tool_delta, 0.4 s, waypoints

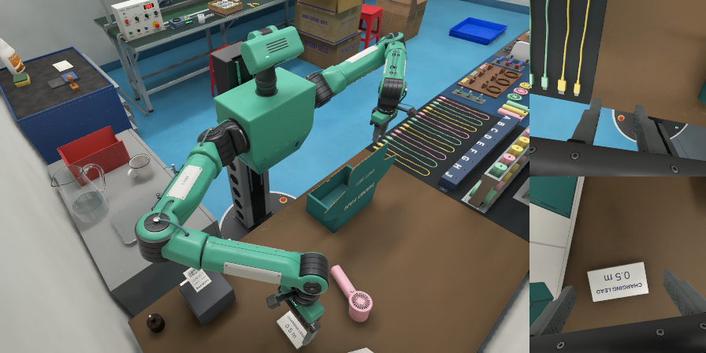R 30 861 295, -22 96 -17, -59 0 81, 107. L 414 791 968, 1 100 0, -74 0 -68, 40. Base. Camera 931, -4 72 69, 100 5 0

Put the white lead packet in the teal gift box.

R483495553500500499500 L500500500 B500500500
